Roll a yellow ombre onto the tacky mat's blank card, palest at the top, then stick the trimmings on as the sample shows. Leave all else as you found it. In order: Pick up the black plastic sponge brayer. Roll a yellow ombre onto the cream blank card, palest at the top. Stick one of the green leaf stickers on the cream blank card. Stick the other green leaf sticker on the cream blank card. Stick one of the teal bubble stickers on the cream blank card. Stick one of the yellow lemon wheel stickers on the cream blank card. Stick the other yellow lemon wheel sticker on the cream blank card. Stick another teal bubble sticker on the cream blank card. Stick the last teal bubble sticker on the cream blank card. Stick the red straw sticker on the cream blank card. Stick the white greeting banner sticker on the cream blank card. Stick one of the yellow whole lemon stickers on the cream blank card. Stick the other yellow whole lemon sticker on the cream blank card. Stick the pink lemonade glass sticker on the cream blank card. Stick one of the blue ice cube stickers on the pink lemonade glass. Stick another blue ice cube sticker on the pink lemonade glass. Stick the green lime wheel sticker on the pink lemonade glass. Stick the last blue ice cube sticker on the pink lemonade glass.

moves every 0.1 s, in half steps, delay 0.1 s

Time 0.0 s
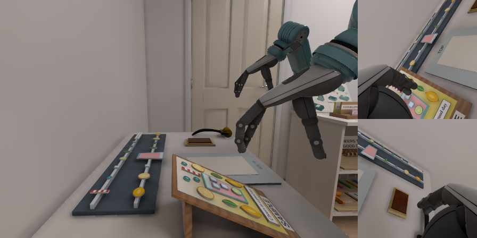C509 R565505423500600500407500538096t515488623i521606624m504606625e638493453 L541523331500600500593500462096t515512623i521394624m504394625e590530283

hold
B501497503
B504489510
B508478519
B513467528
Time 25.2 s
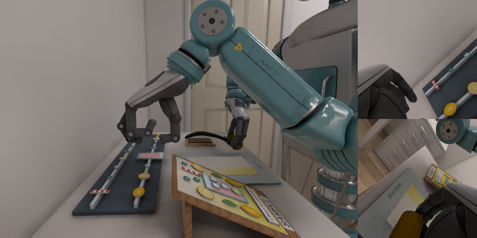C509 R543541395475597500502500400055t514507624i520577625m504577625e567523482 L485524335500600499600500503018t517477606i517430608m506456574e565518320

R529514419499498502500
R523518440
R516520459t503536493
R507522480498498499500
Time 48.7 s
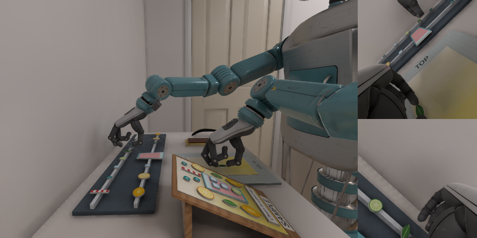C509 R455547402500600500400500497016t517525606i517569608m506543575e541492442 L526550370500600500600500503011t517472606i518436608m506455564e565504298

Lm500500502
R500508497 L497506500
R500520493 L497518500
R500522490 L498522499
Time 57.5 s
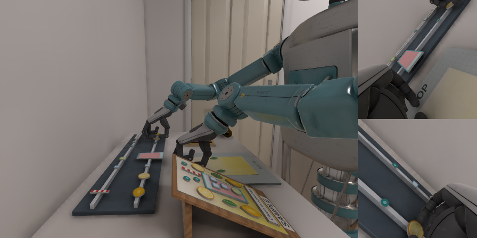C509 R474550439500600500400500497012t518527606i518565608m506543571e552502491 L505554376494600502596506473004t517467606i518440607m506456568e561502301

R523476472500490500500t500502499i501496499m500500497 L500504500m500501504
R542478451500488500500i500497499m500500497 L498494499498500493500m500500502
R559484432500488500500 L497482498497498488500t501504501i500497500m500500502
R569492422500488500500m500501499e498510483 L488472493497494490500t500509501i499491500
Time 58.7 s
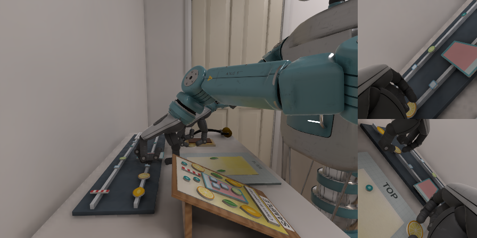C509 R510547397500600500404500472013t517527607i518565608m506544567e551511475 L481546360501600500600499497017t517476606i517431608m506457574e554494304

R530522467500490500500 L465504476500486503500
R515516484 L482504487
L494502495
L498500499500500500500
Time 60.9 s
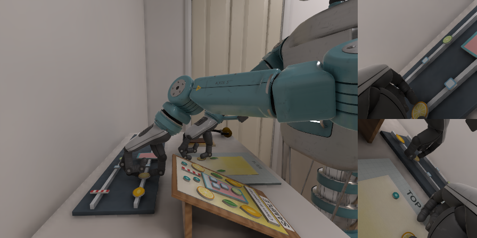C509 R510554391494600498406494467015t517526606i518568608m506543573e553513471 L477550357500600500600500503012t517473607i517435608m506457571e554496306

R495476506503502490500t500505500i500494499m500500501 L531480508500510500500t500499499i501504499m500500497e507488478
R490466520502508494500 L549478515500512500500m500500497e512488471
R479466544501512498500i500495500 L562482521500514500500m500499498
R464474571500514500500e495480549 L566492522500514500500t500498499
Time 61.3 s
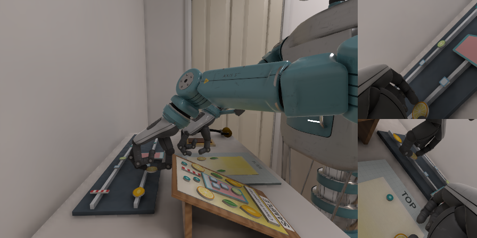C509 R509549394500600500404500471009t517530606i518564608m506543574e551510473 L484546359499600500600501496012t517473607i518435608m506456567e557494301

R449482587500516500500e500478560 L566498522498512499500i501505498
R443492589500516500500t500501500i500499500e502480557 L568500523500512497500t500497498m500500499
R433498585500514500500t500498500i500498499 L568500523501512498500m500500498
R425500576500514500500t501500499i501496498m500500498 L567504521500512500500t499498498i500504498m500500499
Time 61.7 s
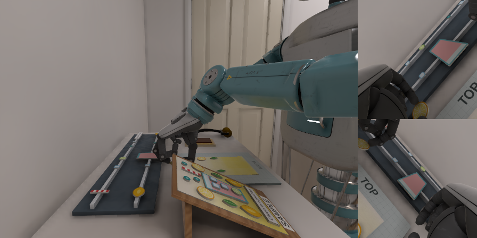C509 R498546411500600500402500481007t517531606i518562608m506543574e551506484 L499545364500600500599500487012t518473607i518435608m506456566e560496296

R417502563502514501500t500499500i500499500m500501500 L564510521500512500500
R412506547502514501500t500502499i500499499m500500499 L560518520501512498500m500500501
R420508533500514500500t500501501i500502501m500500501 L550524517500512497500t500499499m500500502
R440506520500514500500 L533520512500512500500e508504496
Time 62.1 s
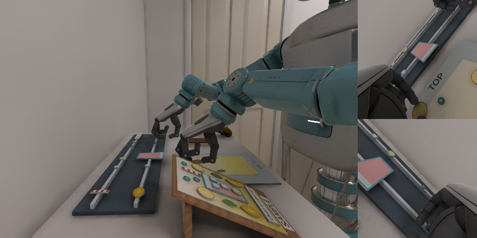C509 R481546423500600500400500491006t518531606i518560607m506544573e549503484 L512548368500600500598500478012t517473606i517435608m506456565e564499295

R466506512 L520514507500508500500
R485502504500504503500 L509506502
hold
hold
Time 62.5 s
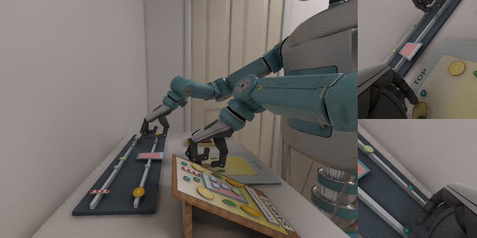C509 R474547426500600500400500497006t518532607i518562608m506543574e547502482 L515550370500600500596500474013t518473607i517435608m506456567e565499294

hold
R502512494 L497512500
R501522488 L497522500
R500522490 L500522500
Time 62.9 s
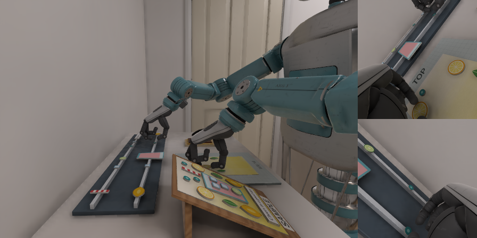C509 R474549424500600500400500497006t518532607i518562608m506543574e548503480 L515553370500600500596500474013t518473607i517435608m506456567e565500294

R501512496t500503500i500497500 L500514500i501503499
R500506500t500505500i500495500 Lt500499500i500501500
Ri500495500 Lt500501500i500499500
Ri501495500 L500498500i500498500
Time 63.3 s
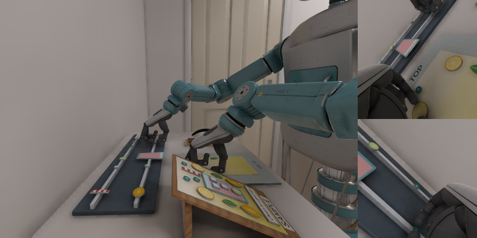C509 R474551424500600500400500497000t518535607i518558608m506543574e548504480 L515554370500600500597500474013t517473607i517435608m506456567e565500295

Rt500497499i500499499 L499492502t500503500i500497500
Rt500500498i500498498m500500499 L484490505502500507500t500501500
Rt501503497i501496497m500500497 L470496510503500512500m500501504
R500496500t501505497i501494497 L477504508m500501505
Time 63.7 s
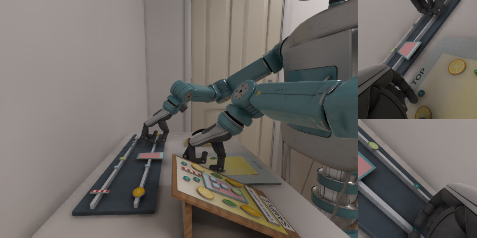C509 R474551424500600500400500497001t518534606i519557607m506543573e548504480 L512553371496600501596505474016t518475607i517432608m506456568e565501295

R503492500m500500497 L489508502m500500505
R510486497500504500500t500505498m500500497 L498508499m500500504
R520482493500508500500m500500497 L500504497m500500502
R534480488500508500500m500500497e501498508 L498496499499500494500
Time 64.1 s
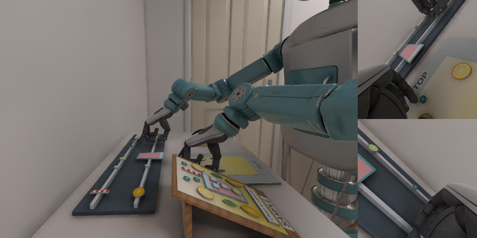C509 R476548423499600500400499500001t518534606i519556607m507544569e548504480 L511553371495600501596506474015t517474606i517432608m506457573e565501296

R548480486500508500500t500506497m500500497 L497484498496500489500t499503500i499497499
R556486479500510500500 L486470492497496490500t499506500i499494499
R556494472500510497500m500500497 L470464483500492497500t499505500i499495500m500500501
R552498464500510497500 L443470469500488500500e484472498
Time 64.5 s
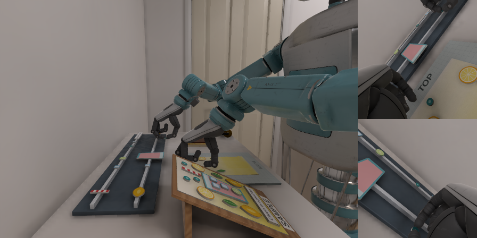C509 R487546419500600500400500506001t518534606i519556607m507544565e549506481 L508548369500600500597500476022t517479606i517427607m506457574e562498296

R549500459500510500500 L419478459500488500500
R545502454500510500500m500501498 L404488458500488500500
R542500451501510498500 L399494461500488500500
R537500448501508498500 L399498461500486500500
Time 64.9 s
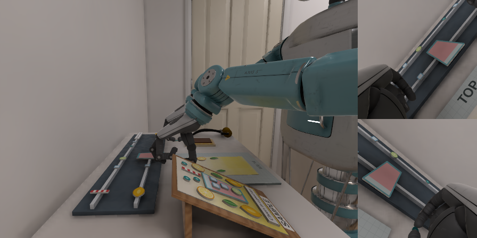C509 R497545410500600500401500513001t518534606i519556608m507544563e550509474 L489546361500600500599500485024t516480606i516427608m506457574e557494299

R533502447500508500500 L400500460500486500500
R531504446500510500500e497506448 L403500452499488502500
R529506444500510500500e498504446 L408500443500488503500
R527512448500510500500e503506447 L419502434500488503500
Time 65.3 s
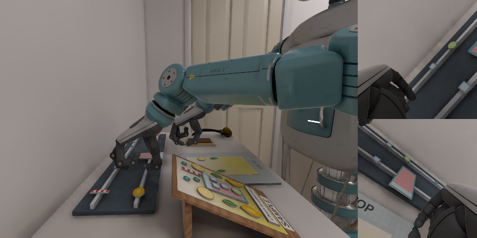C509 R503546398500600500402500520001t518534606i519556608m507545563e549511463 L469545351501600500600499494024t516480606i516427608m506457574e552491306

R523520452500510500500 L432506431499488502500
R516522465500508500500 L451508443499488502500
R510516477500506500500 L469508459499490502500
R506508489 L484506478
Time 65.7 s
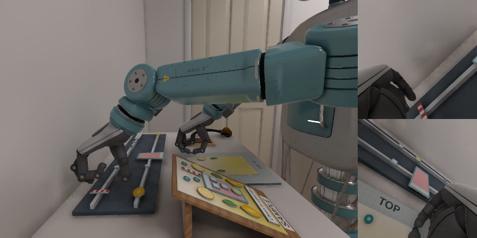C509 R507550391500600500403500526001t518534606i519556608m507545563e551512454 L458547339501600500600499502024t516480606i516427608m506457574e549490311

L495502494
hold
hold
hold
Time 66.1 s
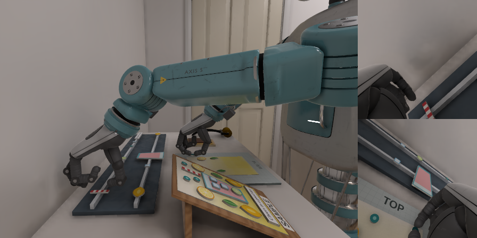C509 R507550390500600500403500526001t518534606i519556608m507545563e551513454 L457547338500600500600500503024t516480606i516427608m506457574e549490312

hold
R497512500
R497524500
R498522499
R500514500t500504498i501496498
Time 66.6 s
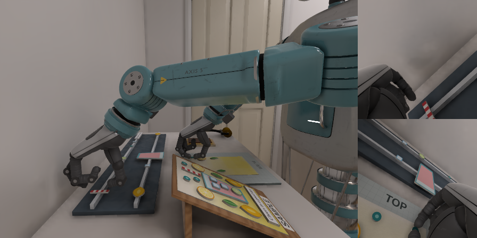C509 R507554390500600500404500526001t518534606i519556608m507545563e552514454 L457547338500600499600500503024t516480606i516427608m506457574e549490311

Rt500501499i500499499
Rt500499500i500501500
R500496500t500498500
R497490500i500502500
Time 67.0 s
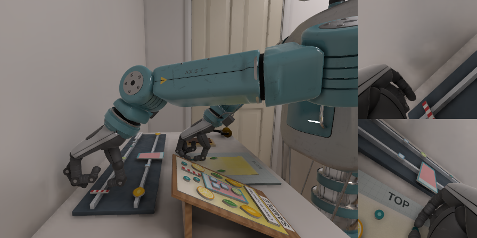C509 R507554390500600500403500526003t518533606i519557607m507545563e552514454 L457547338500600499600500503024t516480606i516427608m506457574e549490311

R490490503501500506500t500500501i500503500m500499504
R485496504503500512500t500501500m500498507
R488504503m500499509
R494510501
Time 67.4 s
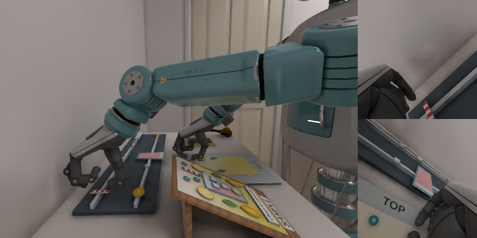C509 R505553391494600501404494526003t518533607i519560607m507543569e552513454 L457547338500600499600500503024t516480606i516427608m506457574e549490311

Rm500501504
hold
R499494502499502494500
R495482504498500489500t500498501i499502500
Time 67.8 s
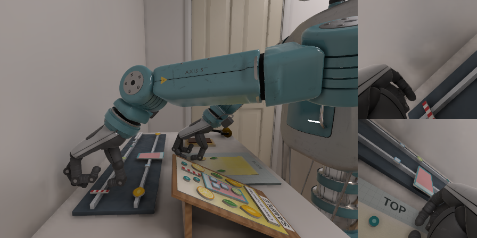C509 R505554391496600501404496527003t518534606i519560608m507544573e552513454 L457547338500600499600500503024t516480606i516427608m506457574e549490311

R483468510497494490500m500500501
R467462518498490496500
R439468531500488500500e474468531
R413478542500486500500e474462535
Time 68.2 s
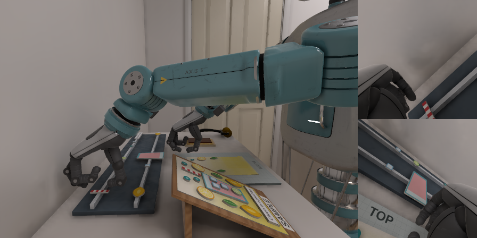C509 R498547394500600500402500521006t518532607i518562608m507544574e548509457 L457547338500600499600500503024t516480606i516427608m506457574e549490311

R399490551500484500500e478464533
R397496553500484500500e481468526
R397500553499486502500e482470517
R396502552499486502500e482468507
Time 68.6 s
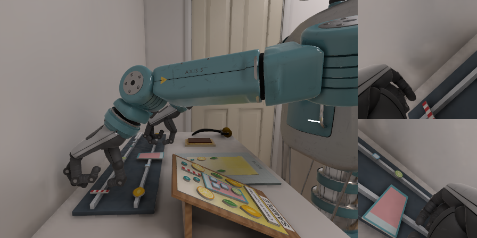C509 R476546405500600500401500510006t518532607i518562608m507544574e544502463 L457547338500600499600500503024t516480606i516427608m506457574e549489312

R400504550499484502500
R408506546499484502500
R428506536499488502500
R451508525502490501500
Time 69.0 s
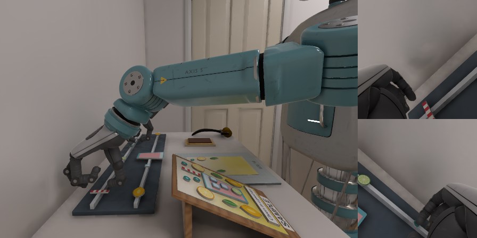C509 R458546415500600500400500500006t518532607i518562608m507544574e540495460 L457547338500600499600500503024t516480606i516427608m506457574e549489312

R476506512
R490502503499498502500
hold
hold
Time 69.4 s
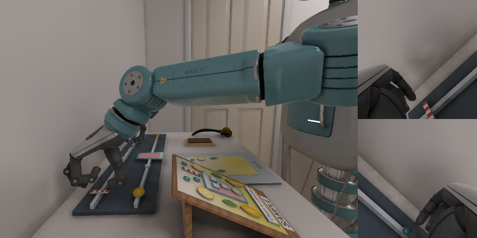C509 R454547416500600500400500497006t518532607i518562608m507544574e539494458 L457547338500600499600500503024t516480606i516427608m506457574e549489312

hold
R502512494
R501522488
R503522490
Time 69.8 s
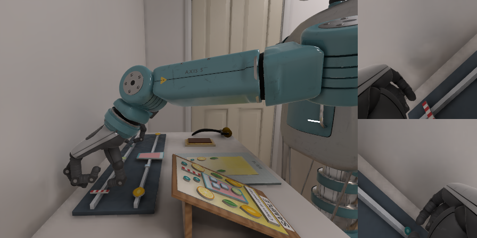C509 R454549415500600500400500497006t518532607i518562608m507544574e540494457 L457547338500600499600500503024t516480606i516427608m506457574e549489312

R501514496t500503500i500497500
Rt500505500i500495500
Ri501495500
Ri501495500
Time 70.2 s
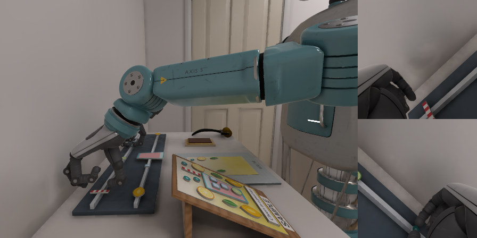C509 R455551415500600500400500497001t517535607i518558608m507544574e540495456 L457547338500600499600500503024t516480606i516427608m506457574e549489312

Rt500498499i500499499
Rt500500498i500498498m500500499
Rt500501498i500497498m500500497
R500496500t501503499i501496499
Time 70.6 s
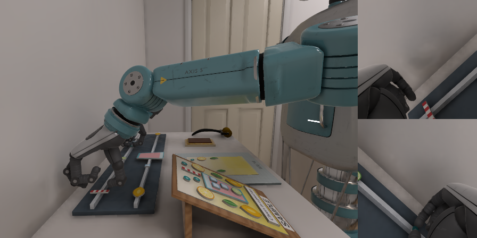C509 R455551415500600500400500497001t517534606i519557607m507544573e540495456 L457547338500600499600500503024t516480606i516427608m506457574e549489312

R503492500i501497499m500500497
R516480489t500502499i500498499m500500497
R534474478m500500497
R563476463m500500497
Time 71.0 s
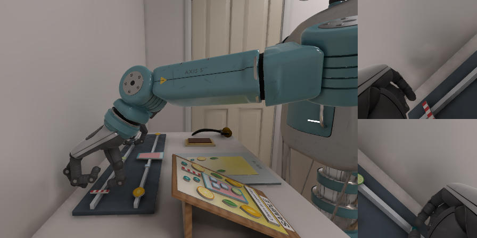C509 R458547412499600500400499497001t518534606i519557608m507544569e540496459 L457547338500600499600500503024t516480606i516427608m506457574e549489312

R587486448501500498500t500503499e511526528
R597492441i501497499m500500498e514526515
R599498439t501504498i501496498m500501498e516528502
R600500437m500501498e516528492
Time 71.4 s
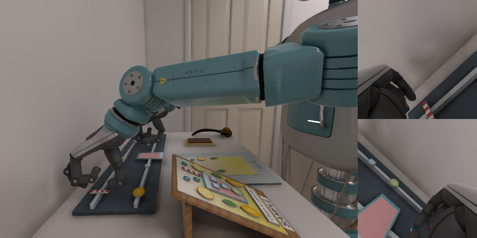C509 R477545401499600500400499497001t518534606i519557608m507544566e543502463 L457547338500600499600500503024t516480606i516427608m506457574e549489312

R600502437t501505498m500501498e515526484
R600502437t500506497i500495497m500500498
R597500438
R593508443t500504498i501496498m500500499
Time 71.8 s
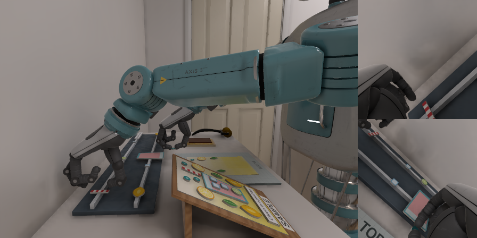C509 R498546388500600500400500497001t518535606i518557608m507545564e547507458 L457547338500600499600500503024t516480606i516427608m506457574e549489312

R584518448t500502499i500498499
R566524459m500500502
R543522473
R520516487m500499503
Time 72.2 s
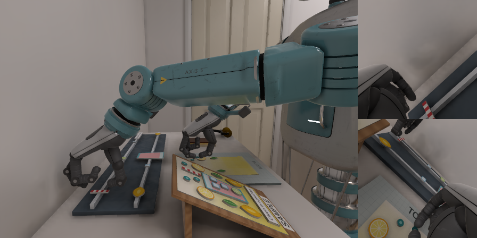C509 R512550379500600500400500497001t518534606i518557608m507545565e551512452 L457547338500600499600500503024t516480606i516427608m506457574e549490312

hold
R500502500
hold
hold
R499512502
